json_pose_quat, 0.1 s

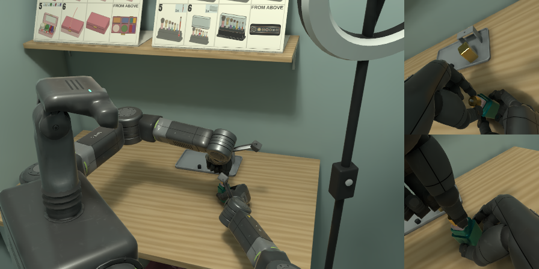R 560 196 829, 0 87 -50, 100 0 0, 16, tips 15 26 124, 15 69 125, 7 45 63, -10 43 55, -22 42 51. L 561 198 883, 1 0 -100, -53 -85 0, 7, tips 15 -30 124, 15 -62 126, 6 -44 74, -10 -40 66, -22 -40 59. Base. Camera -55 -581 1616, 49 72 -49, 81 -59 -5
{"right": {"position": [0.560, 0.196, 0.829], "rotation": [0.354, -0.613, -0.611, -0.353], "gripper": 0.016, "thumb": [0.015, 0.026, 0.124], "index": [0.015, 0.069, 0.125], "middle": [0.007, 0.045, 0.063], "ring": [-0.010, 0.043, 0.055], "little": [-0.022, 0.042, 0.051]}, "left": {"position": [0.561, 0.198, 0.883], "rotation": [0.001, 0.962, -0.274, 0.005], "gripper": 0.007, "thumb": [0.015, -0.030, 0.124], "index": [0.015, -0.062, 0.126], "middle": [0.006, -0.044, 0.074], "ring": [-0.010, -0.040, 0.066], "little": [-0.022, -0.040, 0.059]}, "base": [0.000, 0.000, 0.000]}

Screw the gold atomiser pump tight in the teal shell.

{"right": {"position": [0.560, 0.196, 0.826], "rotation": [0.353, -0.615, -0.611, -0.352], "gripper": 0.001, "thumb": [0.013, 0.046, 0.119], "index": [0.018, 0.047, 0.118], "middle": [0.007, 0.044, 0.063], "little": [-0.022, 0.041, 0.051]}, "left": {"position": [0.560, 0.199, 0.882], "rotation": [-0.001, 0.892, -0.453, 0.001], "gripper": 0.000, "thumb": [0.016, -0.040, 0.121], "index": [0.017, -0.051, 0.122], "middle": [0.006, -0.044, 0.071], "ring": [-0.010, -0.040, 0.063], "little": [-0.021, -0.040, 0.057]}}
